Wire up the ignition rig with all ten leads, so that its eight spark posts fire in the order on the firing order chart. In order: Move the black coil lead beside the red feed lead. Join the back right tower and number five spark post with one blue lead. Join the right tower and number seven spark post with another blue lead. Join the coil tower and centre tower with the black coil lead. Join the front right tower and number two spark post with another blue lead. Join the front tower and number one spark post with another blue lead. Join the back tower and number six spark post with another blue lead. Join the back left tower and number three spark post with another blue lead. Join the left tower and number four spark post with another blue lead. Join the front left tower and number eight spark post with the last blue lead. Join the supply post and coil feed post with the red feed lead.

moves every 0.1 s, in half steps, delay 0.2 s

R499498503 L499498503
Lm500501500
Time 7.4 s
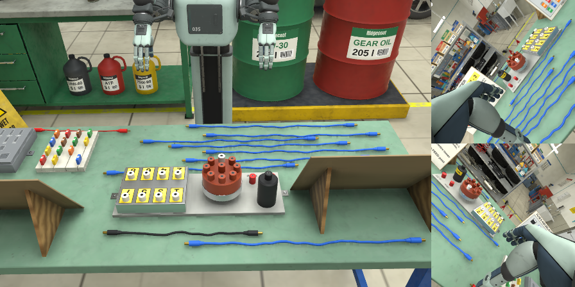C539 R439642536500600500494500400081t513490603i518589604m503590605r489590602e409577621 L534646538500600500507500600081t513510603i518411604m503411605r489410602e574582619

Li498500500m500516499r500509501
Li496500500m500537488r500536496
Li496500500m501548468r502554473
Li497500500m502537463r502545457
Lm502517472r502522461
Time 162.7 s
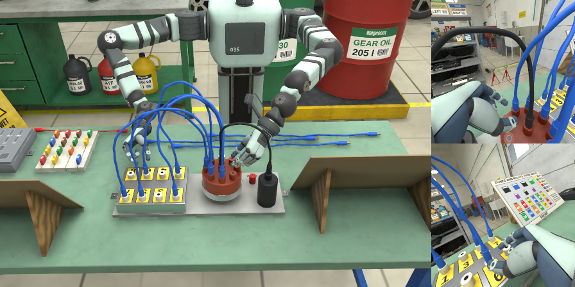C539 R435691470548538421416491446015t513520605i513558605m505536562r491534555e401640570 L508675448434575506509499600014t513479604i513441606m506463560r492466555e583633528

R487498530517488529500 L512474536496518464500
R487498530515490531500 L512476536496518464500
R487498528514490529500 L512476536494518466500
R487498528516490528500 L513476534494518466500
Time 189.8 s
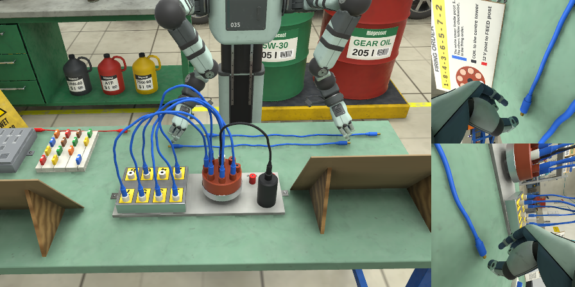C539 R457703511449586501499500400015t513520604i513559606m505536562r491534556e463601529 L607705512551586500500500600014t513480604i513442605m505463562r492466555e597596533

R507530500 L488526501
R504524499 L492522503
R501518502 L497516502
R499514503 L499512503
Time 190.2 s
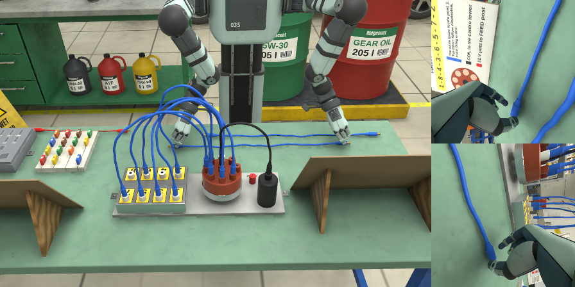C539 R459709510449586501500501400015t513520604i513559606m505536562r491534556e464606528 L605710512551586500500500600014t513480604i513442605m505463562r492466555e595601531

R499510503 L499510503
R499504503
L498500501
Ri500499500
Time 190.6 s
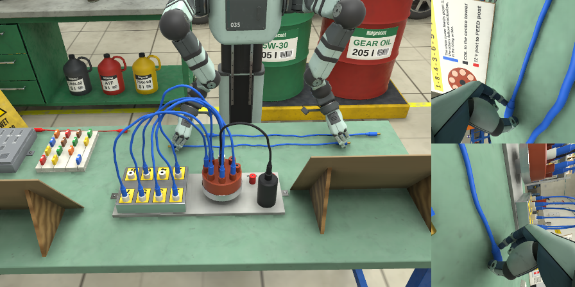C539 R459712510449586501500500400015t513520604i513559606m505536562r491534556e465609527 L605713512551586500500500600014t513480604i513442605m505463562r492466555e594604530

hold
Rt500501500i500497500 Lt500499500i500501500
Rt500504500i500494500 Lt500496500i500505500
Ri500494500
Rt500504500i501493499 Lt500496500i500505500
Rt500503500i501493499 Lt500496500i500505500
Rt500503500i501494500 Li500505500
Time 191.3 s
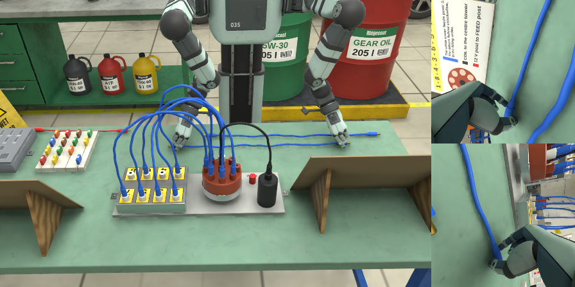C539 R459712510449586500500500400009t513524604i512554606m505536562r491534556e465609527 L604712512551586500500500600009t513476604i513446605m505463562r492466555e594604530

Rt500503500 Lt500497500i501506500
Rt500503499i500497499 Lt500501500i500503499
Rt501512496i502489495m500500498r500500498 Lt501492498i502510497m500500499r500500499
Rt502519493i504481491m500500497 Lt502483494i503517493m500500497r500500497
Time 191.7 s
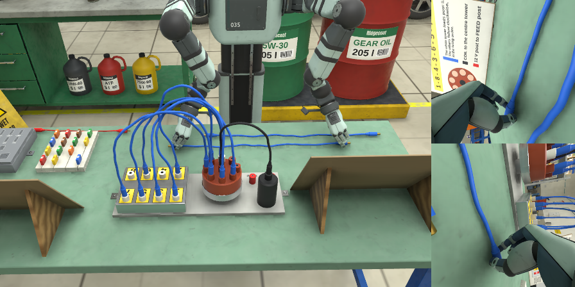C539 R459712510449586500500500400006t513525604i513550606m505536562r491534556e465609527 L604712512551586500500500600006t513474604i513449606m505463562r492466555e594604530

Rt501514495i502486494r500500497 Lt502480493i503518492
Rt500508498i501492497m500500497 Lt501488496i502511496m500500497
Rm500500497r500500498 Lt501491497i502508497m500500497r500500498
Rt501508498r500500498 Lr500500498
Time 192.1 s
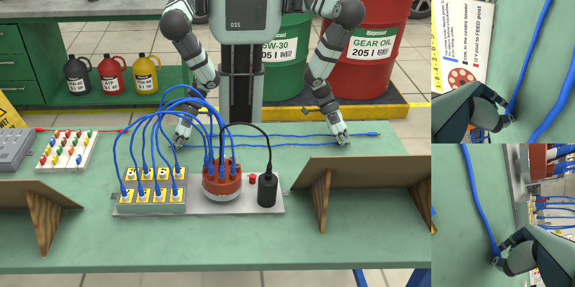C539 R459712510449586501500500400003t513527604i513549605m505536560r491534554e465609527 L605712512551586500500500600003t513473604i513451605m505463560r492466553e594604530

Rm500500497r500500498 Li501508497m500500497r500500498
R501498502 L498498501501500502500t501487496i501512495r500500498
R501488502498500497500m500500497r500500498 L498490501501500504500t501489497i501510497m500500498r500500498
R502476503496500491500 L499476503498500508500t501491497i502508497m500500498r500500498
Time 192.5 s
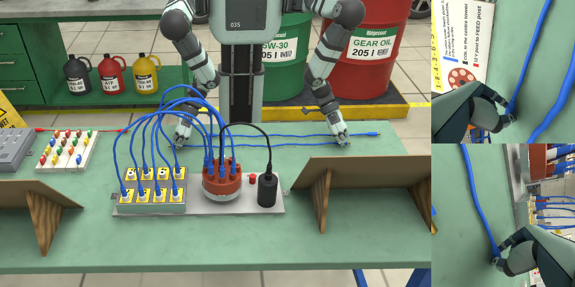C539 R459712511449586501500500400004t513526604i513549605m505537557r492534551e465609527 L604712512550586500500500600004t513474604i513451605m505463556r492466551e594604530

R501462504494500484500 L498462504498500516500m500500498r500499498
R499456503493500478500m500501498r500501498 L493454504498500523500i501509497m500500498
R498462501490502471500 L489460502497498528500m500499498
R497474502488504467500 L484472498497498531500
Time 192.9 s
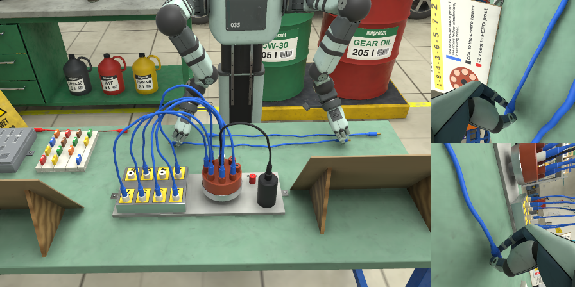C539 R459707510455589498500498400004t513526604i513549605m505537554r492534549e461604528 L604708512545589500500500600004t513473604i514451605m505463554r492466549e598597533

R493484500487504466500e395478536 L477484494496500534500t501491498r500499499
R491492497487504466500r500501499 L472492490496500534500
R489494495486506464500t501510497e399494550 L466494489496500534500
R489496495487508466500t501513496i502489496e406510553 L462492487496500534500
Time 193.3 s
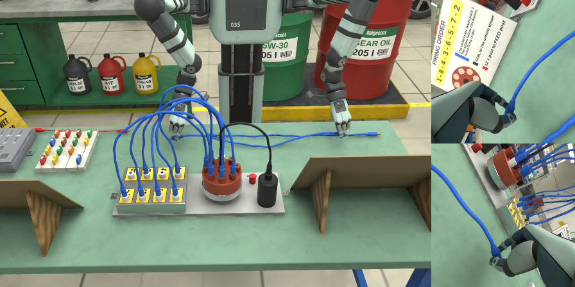C539 R459702510479597490496489401005t513526604i513549605m505538553r491535548e438595537 L600702511521598498498503600005t513473604i513451605m505462552r492465547e614588544

R488494493485510467500t502516495i503486495e424522545 L457492485496500534500
R486494490482512466500t502518493i503484493e446528531 L451494484496500534500
R486494486482512466500t502519493i503482492e463532520 L447496482496498534500
R484496484483512468500t502520492i502480491e467540519 L442498478498498533500
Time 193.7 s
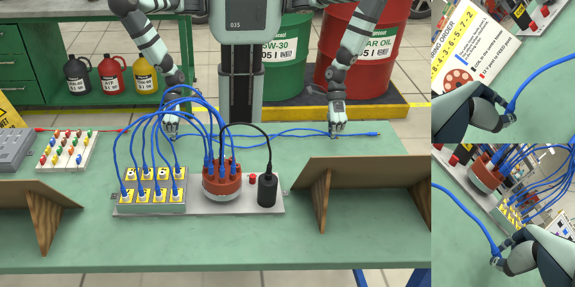C539 R458701508500598481488481403004t513527604i514549605m505538553r491536547e424597545 L592701508499600496497504600005t512474604i513451605m505462552r492464547e620590548

R482496483483514468500e470542520 L436498475497498531500
R473496482482518469500t503519492 L431496472496498529500
R465494476482520473500t503513495i501486494 L424494464496500527500
R460494472482522476500t504506498i498492497 L415492458497500524500
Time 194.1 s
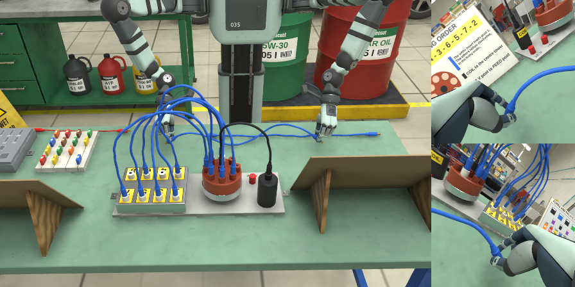C539 R454700504520593468473473407003t512528604i515549605m505538553r491536547e416605550 L578701503475597494495505600005t512474604i513451605m505462552r492464547e622595547

R462490468482526476500t505507498 L412488455497498524500
R463482467483526475500t506508498 L416480453497498524500
R470470465485526477500i501493498 L421470454497498524500
R476462468486528478500 L425462456498498523500t503490497r500499500
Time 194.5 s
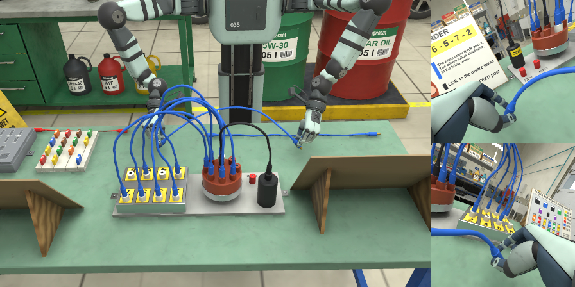C539 R446698498529582452453469418005t511526604i514549605m505538553r491536547e412612554 L560699494458590491493507600005t512474604i513451605m505462552r492464547e615600540

R490462466486528478500 L431456454498496523500
R499466462488528479500t499508498i501492497 L431452450498494526500
R512476456492528477500 L434450443499492527500t500489497
R523484451493528476500 L436450439500490529500i502510497
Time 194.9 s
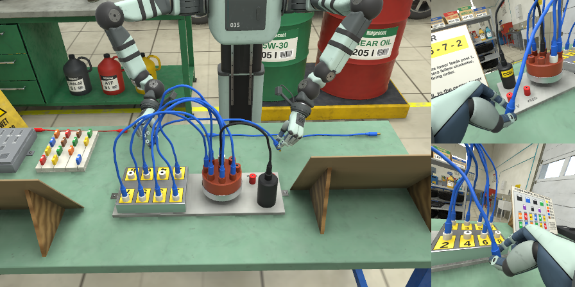C539 R441690488531570435430471435004t516527604i513550605m505538553r491536547e410612556 L540690482441580488489506599004t514473604i513451605m505462552r492464547e605600535

R530490451496528476500 L440450439500488529500t499491497i501509497
R533488452496528476500t500510497i502490496 L439452440500488529500t500489496i502511496
R530488451493526476500t500513496i502488495 L441460441498488526500t500487496i502514495
R529492450494524477500t501515495i503486494 L446472444500490522500t501484495i503516494
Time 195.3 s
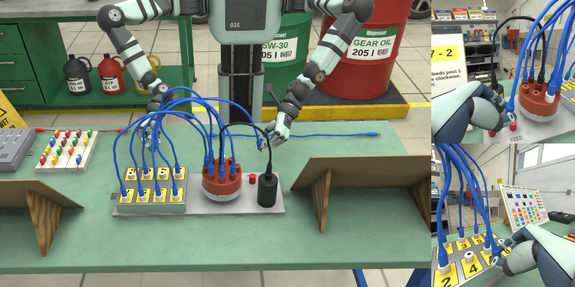C539 R445687476529561426414483453005t514527604i513549605m505538553r491536547e411617554 L526680468427566483480503598004t514473604i513450605m505462552r492463547e598603532

R526498452497522481500t500509497i501491497 L455486451501492516500t501486495i503514494
R521502455496518483500t500508498i501492498 L465498458499494510500t500491497i502509497
R515504468498512489500 L478506474499496506500i501509497
R511504483498506494500i501492497 L489506488498498504500
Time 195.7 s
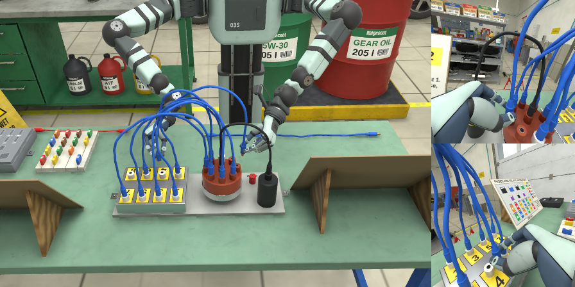C539 R450686465524554419405496469004t514527604i514549605m505538553r491536547e415629551 L514675456419555479474499596004t514473604i514451605m505462552r492463547e589608528

hold
hold
R504496502500500500500 L502498503
R503498501
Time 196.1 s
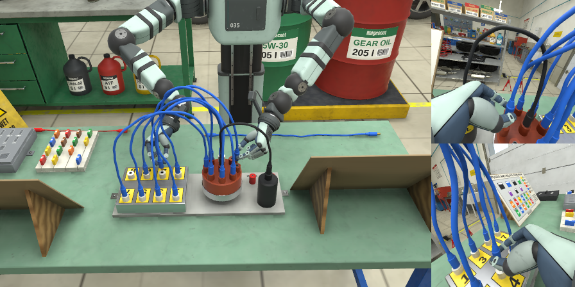C539 R451688462523553418404500473004t513527604i513549605m505538553r491536547e417631550 L511676453418553477473499596004t513473604i514450605m505462552r492463547e587611528

hold
hold
hold
hold
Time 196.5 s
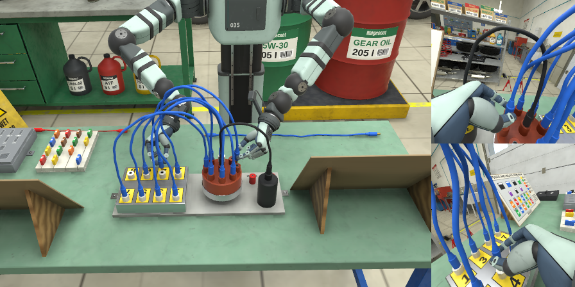C539 R451687461523553418404500474004t513527604i513549605m505538553r491536547e417631550 L511676453418553477472499596004t513473604i514450605m505462552r492463547e587611528

R503496505 L505496504
hold
hold
R501498502
hold
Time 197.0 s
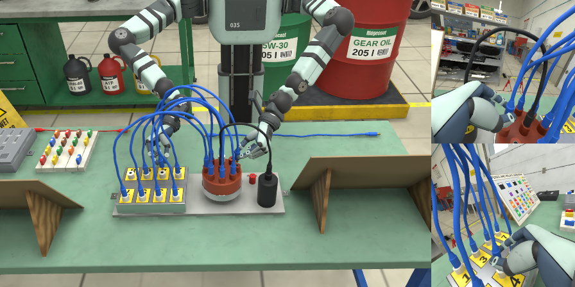C539 R452687462523553418404500473004t513527604i513549605m505538553r491536547e417631550 L512676453418553477472499596004t513473604i514450605m505462552r492463547e587610528

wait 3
R498502501 L502506503
R497508502 L502512503
R498512501 L501514504e499522498
R501512502499500503500 L501514502
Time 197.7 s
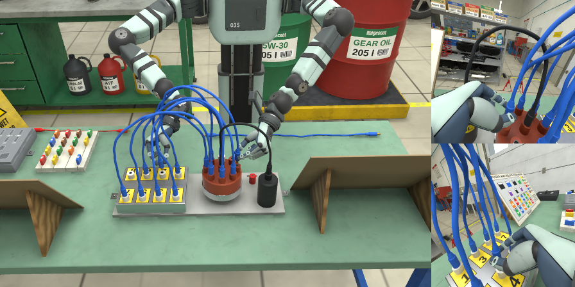C539 R451688462523553418404500473004t513527604i513549605m505538553r491536547e417631550 L512677453418553477472499596004t513473604i514450605m505462552r492463547e587611528

R504512502498500508500 L501514502499500498500
R505510504496500512500 L501512504498500497500
R505508504497500509500 L501508504498500497500
Rt499510497i502490497 Lt501489497i502512496
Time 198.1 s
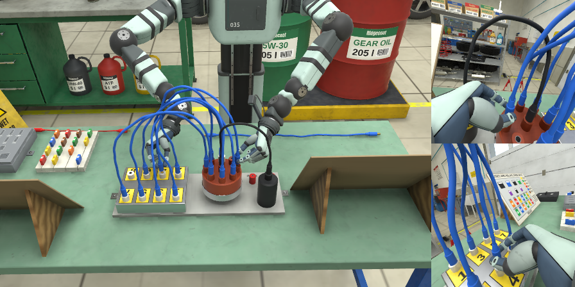C539 R451691461521553418404496474004t514527604i513549605m505538553r491536547e419631548 L511680453419553477472500596004t513473604i514450605m505462552r492463547e587614528

Rt499512496i502487496 Lt501487496i502514495
Rt499515495i502485494 Lt501485495i502516494
Rt500517494i503483493 Lt501482493i502518492
Rt500518493i503482492 Lt501481493
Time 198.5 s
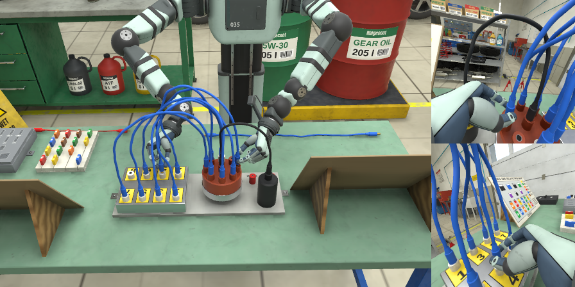C539 R451691462519552417404493474004t514527604i513549605m505538553r491536547e421630547 L512680453419554476472501596004t514473604i514451605m505462552r492463547e586614528

R502508503t500520492i503481491 L502508506t501479492i504520491
R501514504501500502500 L501518509502502499500
R499518506t500520492i496482491 L501526512503502498500
R498528508504498502500 L501534512
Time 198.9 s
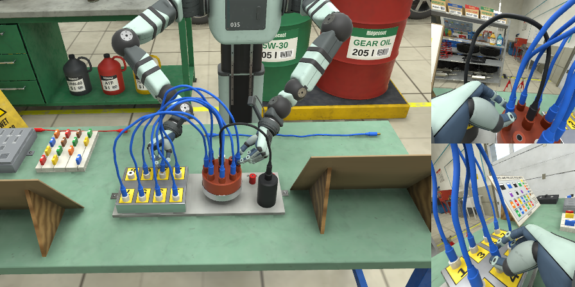C539 R452692462519552417404493474003t515527604i520548605m505538553r491536547e421631546 L512681454419553476473502596003t514472604i513451605m505462552r492463547e586615528

R500530507 L501538512505500497500
R503530508 L499536513t499481492i504522490
L499534513507502496500
R504526507
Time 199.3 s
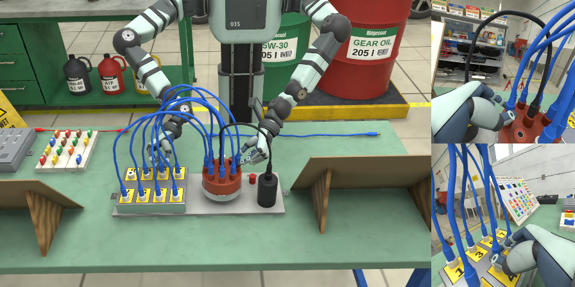C539 R451693462519552416404493474002t518529603i513550605m505538553r491536547e422631546 L512682454419553475472502596002t517471604i513450605m505462552r492463547e586616528

hold
hold
hold
Rt497521491i505476488 Lt498478490i503526487
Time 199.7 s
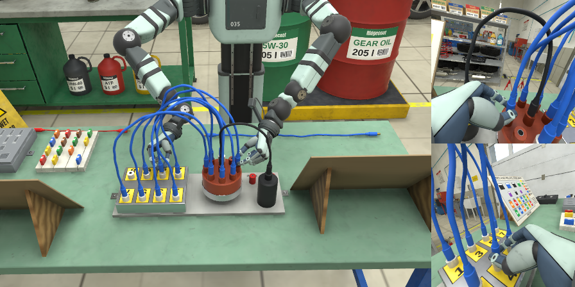C539 R451693462519552416404493474002t519529603i513550605m505538553r491536547e422631546 L512682454419553476472502596002t518470604i515449606m505462552r492463547e586616528

R506524506t497522490i505475487 Li503527486
R506526506507498500500 L498532511
R507528507 L499534513
R506528508 Lt498477489
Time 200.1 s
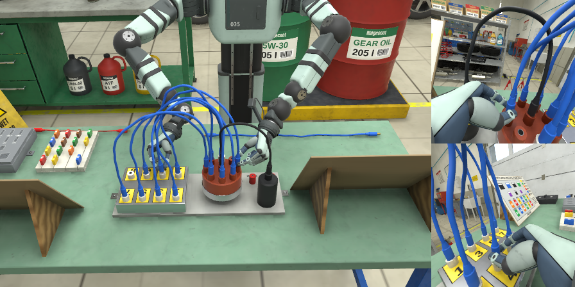C539 R451694462519552417404492474002t520530603i514550605m505538553r491536547e422631546 L512683454419554476472501596002t518470603i515449606m505462552r492463547e586617528

R506524508506498501500 L501530512507502496500
R506520508
hold
hold
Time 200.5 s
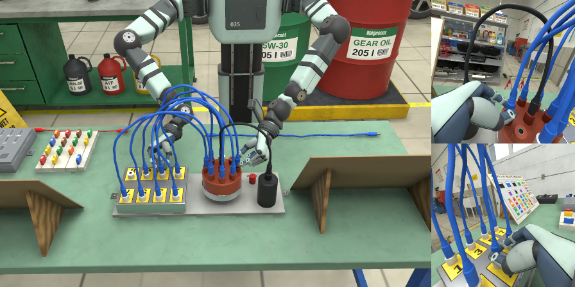C539 R451695462518553417404493474002t520530603i514550605m505538553r491536547e423632546 L512683454419554476472501596002t518470603i515449606m505462552r492463547e585617528

R504516507t498511496i502486495 L501524512t499488496i501515495
R503512505t500499500i500499500 L501518509t499500500i500501500
R503504505i500501500 L500510507t500501500i500499500
R501496502t499499500 L501500504
R500490500t499499500i500500499 L501488502t499501500i500501499
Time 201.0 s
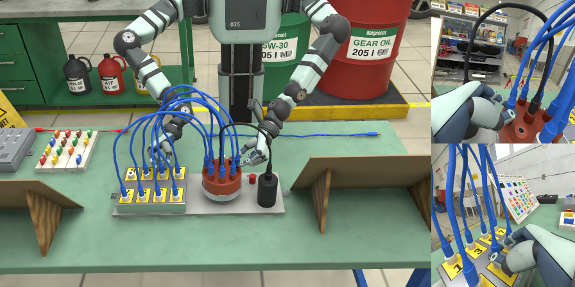C539 R452695463519554418404493473004t521529603i514553606m505538553r491536547e422632546 L512685454420555477473500596004t519471604i514447606m505462552r492463547e585616528

R501490504 L502486503t500501500i500500499
Rt500496500i500504500 Lt500505500i500496500
R500494507t496494501i499506500m500499504r500499504 L506494506t497507500i499495499m500501504r500501504
R498490516500498500500t495494501m500500505 L514492507t496506501i499495500m500502506
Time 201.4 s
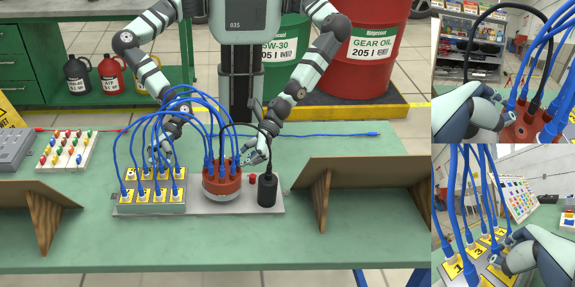C539 R451694462519555418404493473006t520527603i514553605m505538553r491536547e421632547 L512683454420556478473499596006t518473604i514446605m505462552r492463547e586615528

R499486527501494502500t495496501i499502500m500500505r500499504 L527490511501500497500i499498500m500501507r500501504
R503486537505488504500t496498500m500500505r500499505 L546490522500502493500t497501500i499500500m500500506r500501504
R510490544508480504500m500500504 L564492535501504487500t498500500m500500504r500501504
R517496547509472506500t498500500m500499503r500499504 L578498542502504482500m500500502
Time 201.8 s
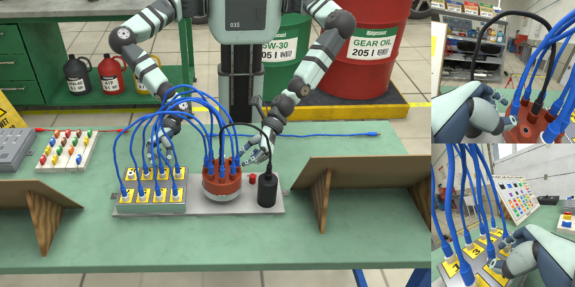C539 R451692467522556420405492468014t514521604i513558605m505537558r492534552e418628549 L518681457421558478473500596014t514479604i513441605m505463559r492465552e591611529

R521500546511468509500m500500502 L588508550502506477500m500500501r500501502
R523504545513466508500r500500501e491462504 L590512553503506476500m500500501
R525504546513464508500m500500501e488470508 L590512553504506473500
R525504546513464508500 L589512554504506473500
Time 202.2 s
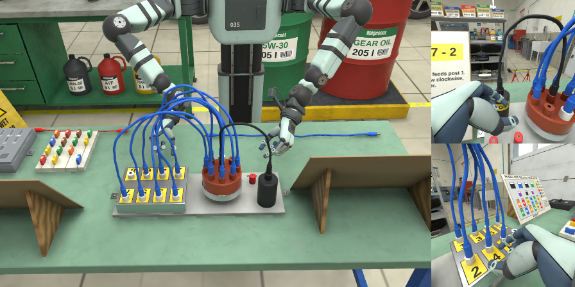C539 R456692477536564432416491447014t513521604i513558605m505537562r492534556e415618550 L536682466431570482477502597014t513479604i513442605m505464562r492466555e603602534

R525502546513464508500 L589512554504506473500
R524504544513464508500 L588514552505506475500
R524504544513464508500 L588512552503506476500e544478538
R527502544513466508500 L588512552502506474500e545484539
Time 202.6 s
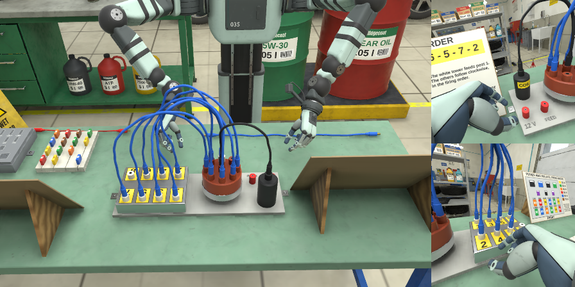C539 R462693487548572450434492425014t513521604i513558605m505536562r492534556e412612553 L556686477445583487482503598014t513479604i513442605m505464562r492466555e613595541

R527502544513466513500 L589512554504506473500
R526502543512470518500 L588512552505506475500
R526504543511476524500 L588514552505506475500
R529502543512480528500 L588514552504506473500
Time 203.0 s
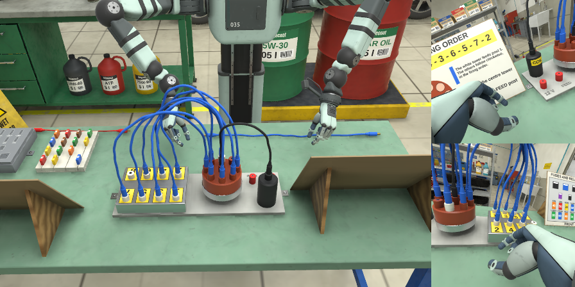C539 R468694497550581470454495411014t513521604i513558605m505536562r492534556e411608555 L576689489461592491487504599014t513479604i513442605m505464562r492466555e623591550

R528502542509484532500 L588512552502506474500
R528502542509484535500 L588512552502506474500
R528502542509484535500 L588514552504504473500
R528502542510484534500 L588514552504504473500
